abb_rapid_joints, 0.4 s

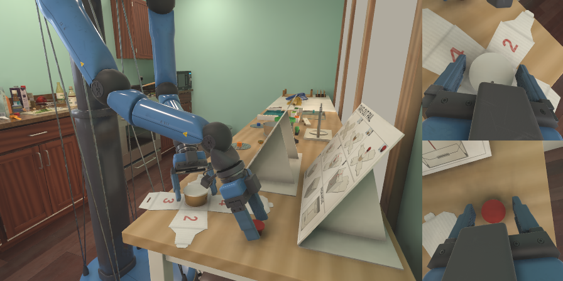R joints -9 26 51 0 -50 0, 666 -122 23, 45 7 -89, 16 -99 0, 70. L joints -38 -2 83 0 -33 0, 466 -89 34, 57 -45 -69, -62 -79 0, 94. Torso joints 837. Base. Camera 870 -608 376, -54 80 -27, 83 56 -2
T_ROB_R: MoveAbsJ [-9.0,25.8,51.1,0.2,-49.9,-0.2], vmax, fine, tool0;
T_ROB_R: g_MoveTo 70.0;
T_ROB_L: MoveAbsJ [-38.4,-2.4,82.6,-0.2,-33.5,0.3], vmax, fine, tool0;
T_ROB_L: g_MoveTo 94.0;
Set_torso [836.9];
Set_base [0.0,0.0,0.0];

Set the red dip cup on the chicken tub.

T_ROB_R: MoveAbsJ [-9.0,25.6,51.4,0.2,-50.0,-0.2], vmax, fine, tool0;
T_ROB_R: g_MoveTo 62.0;
Set_base [0.1,-0.1,0.0];
